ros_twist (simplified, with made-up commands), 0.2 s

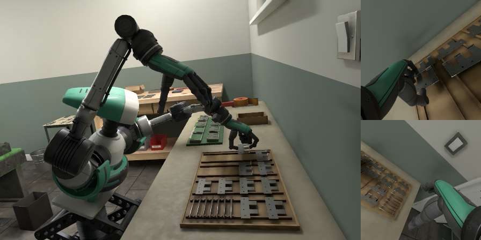R 554 -351 1174, -1 0 -100, 100 0 -1, 96, tips 15 -12 123, 21 106 124, 4 106 125, -13 107 122, -28 104 102. L 692 62 890, 5 -1 -100, -100 0 -5, 25, tips 17 -19 107, 16 -75 107, 6 -44 68, -9 -40 60, -21 -40 54. Base. Camera 685 -961 1304, -22 94 -25, 97 20 -13

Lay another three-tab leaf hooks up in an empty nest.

right_twist: {linear: {x: 0.000, y: 0.000, z: 0.000}, angular: {x: 0.00, y: 0.00, z: 0.00}}
right_gripper: {position: 0.096}
right_thumb: {thumb_x: 0.000, thumb_y: 0.000, thumb_z: 0.000}
right_index: {index_x: 0.000, index_y: 0.000, index_z: 0.000}
right_middle: {middle_x: 0.000, middle_y: 0.000, middle_z: 0.000}
right_ring: {ring_x: 0.000, ring_y: 0.000, ring_z: 0.000}
right_little: {little_x: 0.000, little_y: 0.000, little_z: 0.000}
left_twist: {linear: {x: -0.088, y: 0.146, z: 0.050}, angular: {x: 0.00, y: 0.00, z: 0.00}}
left_gripper: {position: 0.011}
left_thumb: {thumb_x: 0.000, thumb_y: 0.000, thumb_z: 0.000}
left_index: {index_x: 0.000, index_y: 0.000, index_z: 0.000}
left_middle: {middle_x: 0.000, middle_y: 0.000, middle_z: -0.010}
left_ring: {ring_x: 0.000, ring_y: -0.005, ring_z: -0.004}
left_little: {little_x: -0.004, little_y: -0.001, little_z: -0.007}
cmd_vel: {linear: {x: 0.000, y: 0.000}, angular: {z: 0.00}}
